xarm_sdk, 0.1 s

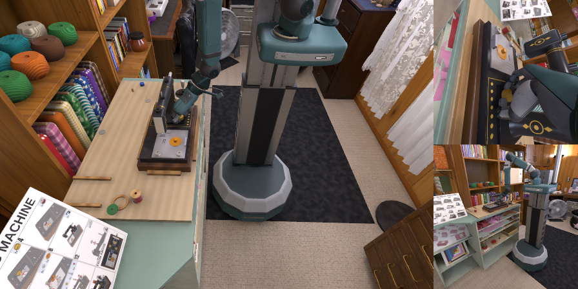R 249 -405 951, -21 -26 -94, 77 -64 1, 12, tips 16 26 107, 21 63 107, 6 45 69. Base. Camera 954 -257 1606, -66 0 -75, -2 100 2
arm.set_servo_cartesian([249.1, -404.9, 951.5, 179.7, 19.8, 49.9])
arm.set_gripper_position(110)
arm.move_thumb(16.0, 26.4, 106.9)
arm.move_index(21.2, 62.6, 107.5)
arm.move_middle(6.5, 45.0, 69.4)
base.move(0.0, 0.0, 0.0)

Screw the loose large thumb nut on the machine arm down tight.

arm.set_servo_cartesian([244.3, -410.8, 952.8, 179.5, 20.6, 49.7])
arm.set_gripper_position(144)
arm.move_thumb(9.1, 26.4, 105.9)
arm.move_index(26.2, 68.6, 107.5)
arm.move_middle(6.5, 45.0, 68.6)
base.move(0.1, 0.0, 0.0)
